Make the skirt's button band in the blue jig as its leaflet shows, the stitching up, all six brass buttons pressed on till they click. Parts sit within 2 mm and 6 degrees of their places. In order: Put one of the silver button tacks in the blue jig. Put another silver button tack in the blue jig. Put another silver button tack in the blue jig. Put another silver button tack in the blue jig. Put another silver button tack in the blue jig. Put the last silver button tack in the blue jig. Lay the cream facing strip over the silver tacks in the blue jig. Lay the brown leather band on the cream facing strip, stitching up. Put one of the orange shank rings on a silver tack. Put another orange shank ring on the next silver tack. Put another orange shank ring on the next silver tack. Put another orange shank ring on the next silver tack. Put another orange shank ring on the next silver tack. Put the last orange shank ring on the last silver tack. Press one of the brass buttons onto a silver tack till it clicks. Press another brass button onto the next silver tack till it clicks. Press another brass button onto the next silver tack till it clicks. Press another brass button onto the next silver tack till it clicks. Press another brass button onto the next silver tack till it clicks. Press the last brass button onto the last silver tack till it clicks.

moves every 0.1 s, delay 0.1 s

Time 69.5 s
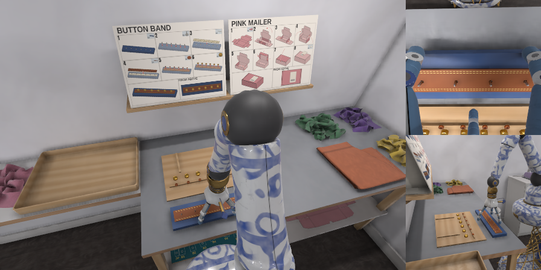C541 R513684349500600502404499529142t500417646i572542646m430541647e520548313 E485541

R500492500t500514500i489494501m508495500
R502487502t500513500i488493501m510494500
R505486509t500508499i490494499m509495499
R508488517t500506500i491495500m509495500
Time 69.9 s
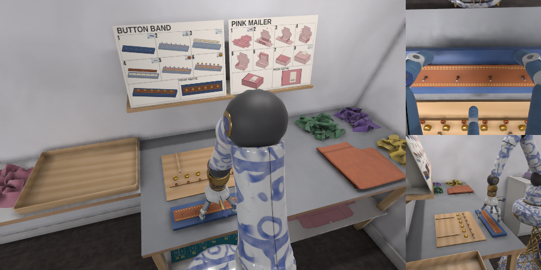C541 R513680349500600502404499529125t500430647i561535647m438536647e521546310 E485541

R512493524t500505500i491494500m509494500
R515496529t500505500i490494500m510494500
R516499531499500500500t500505500i490494500m510494500e505510515
R517500532t500507500i490495500m510495500
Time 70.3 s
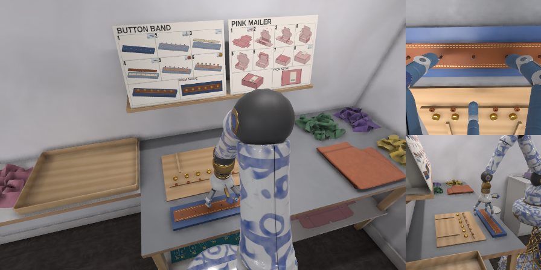C541 R518677360500600502404499529104t500437647i550529647m449529647e524547312 E485541

R516500532500499500500t500508500i490494500m510494500
R517500532t500508500i490494497m510494498
R517500532t500508500i490494493m510494494
R516500532t500508500i490494489m510494490
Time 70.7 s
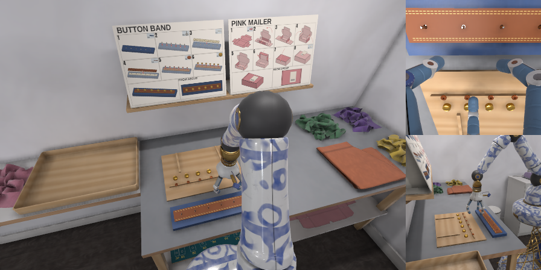C541 R526677373500600501404500528079t500446647i538522645m461522646e527552319 E485541

R516500531500500500500t500508500i490494489m511494488
R516501531t500511494i490495492m510494491
R516503531t500512490i491495496m509495495
R514507528t500512488i492495498m509495498
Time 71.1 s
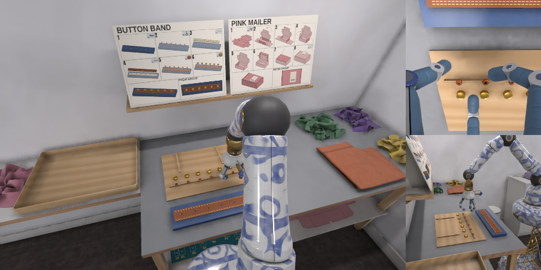C541 R532677386499600500404500528052t500458644i526515634m474515634e530558326 E485541

R511512522t500512490i495497499
R507512514500499499500t500509495i495497500
R503507506t500507498i496498500m504497500
R501502501501500500500t500505499i496498500
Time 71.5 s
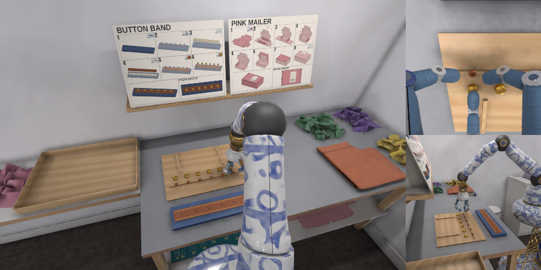C541 R537681395500600499404500527032t500472633i519511633m481511632e533565333 E485541

Rt500505500m503498500
R500499500t500506500
Rt500506500m501500500
Rt500505500
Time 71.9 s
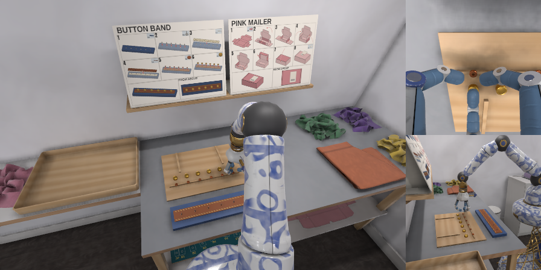C541 R537681395500600500404500527023t500478633i516509632m484509632e533566333 E485541

Rt500502498i496498498m504498498
Rt500501500i500500501m500500501
Rm499500500
R500499501i502501501m498501501
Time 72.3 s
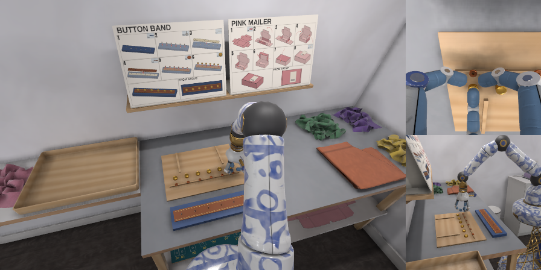C541 R537681395500600500404500527018t500482632i514508632m486508632e533566333 E485541

hold
R500500500
R500505500
R500510501
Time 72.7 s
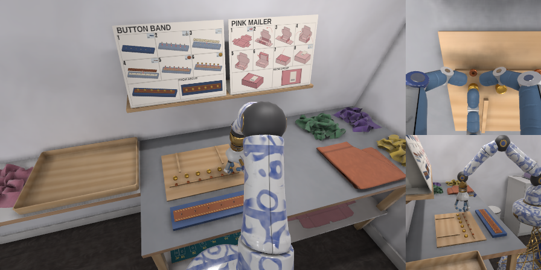C541 R537681395500600500404500527020t500482633i516509633m484509633e533566333 E485541

R500512501
R500512500
R500509500
R500506500
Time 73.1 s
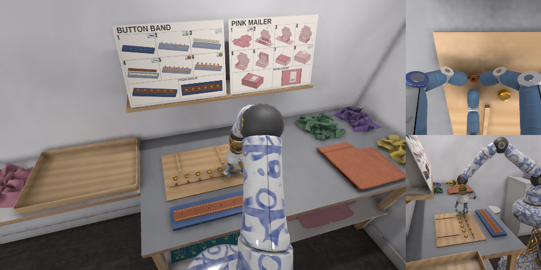C541 R537686395500600500404500527021t500482633i516509633m484509633e533568335 E485541

hold
hold
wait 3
R500500499
hold
